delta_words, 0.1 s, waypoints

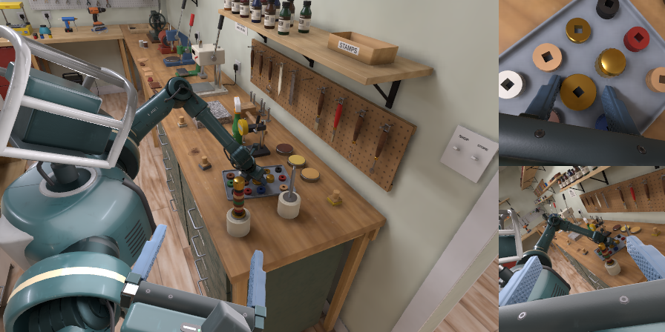R -40 290 224, 7 7 100, 96 26 -9, 110. L 61 759 950, 36 84 41, 75 0 -66, 54. Base. Camera 778, 2 59 81, 100 -3 0

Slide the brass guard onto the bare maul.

R right 1 L right 0 tipaway 0 close 12 B500499500
